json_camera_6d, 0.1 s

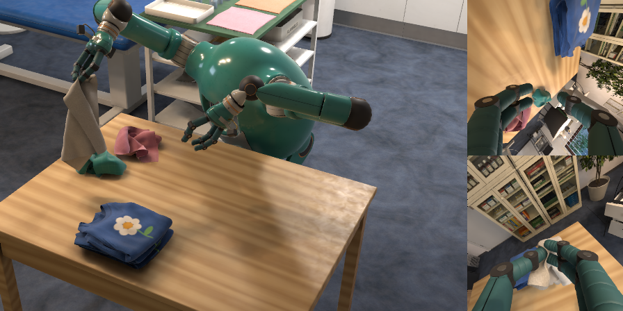R -424 -213 1818, -41 86 -30, -65 -5 76, 0, tips 0 -5 143, 12 6 145, -12 7 146. L -121 -42 1902, -73 63 26, -53 -30 -79, 36, tips 0 27 145, 12 -26 146, -12 -26 146. Base. Camera 1978, 2 -84 -55
{"right": {"position": [-0.424, -0.213, 1.818], "rotation": [-0.636, -0.504, -0.585, -0.654, -0.051, 0.755], "gripper": 0.000, "thumb": [0.000, -0.005, 0.143], "index": [0.012, 0.006, 0.145], "middle": [-0.012, 0.007, 0.146]}, "left": {"position": [-0.121, -0.042, 1.902], "rotation": [0.419, 0.716, -0.558, -0.535, -0.302, -0.789], "gripper": 0.036, "thumb": [0.000, 0.027, 0.145], "index": [0.012, -0.026, 0.146], "middle": [-0.012, -0.026, 0.146]}, "base": [0.000, 0.000, 0.000]}

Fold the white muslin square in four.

{"right": {"position": [-0.412, -0.241, 1.816], "rotation": [-0.641, -0.516, -0.568, -0.659, -0.010, 0.752], "gripper": 0.000, "thumb": [0.000, 0.004, 0.139], "index": [0.012, -0.002, 0.141], "middle": [-0.012, -0.002, 0.142]}, "left": {"position": [-0.115, -0.046, 1.905], "rotation": [0.407, 0.729, -0.551, -0.507, -0.321, -0.800], "gripper": 0.036, "thumb": [0.000, 0.027, 0.145], "index": [0.012, -0.026, 0.146], "middle": [-0.012, -0.027, 0.146]}, "base": [0.000, 0.000, 0.000]}
